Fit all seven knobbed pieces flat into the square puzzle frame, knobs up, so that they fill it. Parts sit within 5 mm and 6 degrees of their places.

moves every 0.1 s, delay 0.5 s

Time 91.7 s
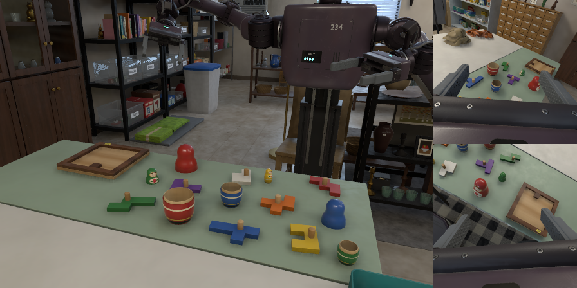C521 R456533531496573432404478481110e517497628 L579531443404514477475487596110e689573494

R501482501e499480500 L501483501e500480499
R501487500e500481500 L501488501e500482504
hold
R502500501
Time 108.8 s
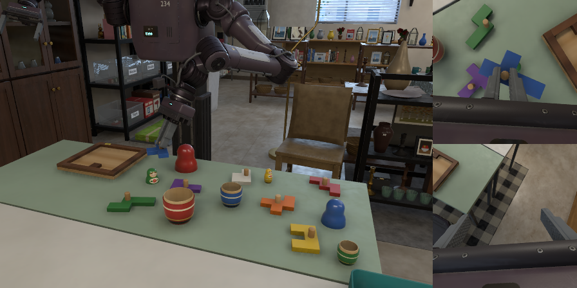C521 R316518570496573432404477481110e377480667 L461585459458587474447500585012e553539513

L466513529500517500500
L476523521500513501500
L488531511500507501500
L497529505
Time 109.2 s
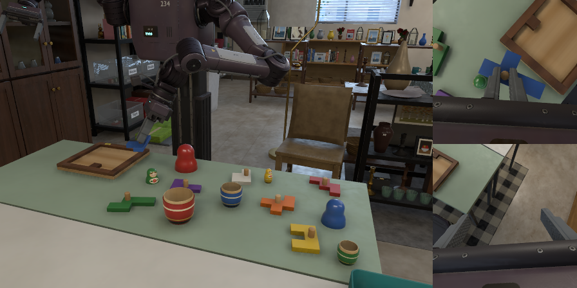C521 R316518570496573432404478481110e377480667 L443586473452587487474500596012e545539507

L501521501
L502513500500500500500
hold
hold
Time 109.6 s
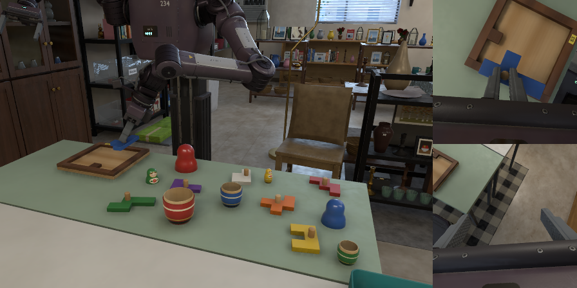C521 R316518570496573432404478481110e377479667 L428592484450587499498500600012e534543504

hold
hold
hold
L502500500
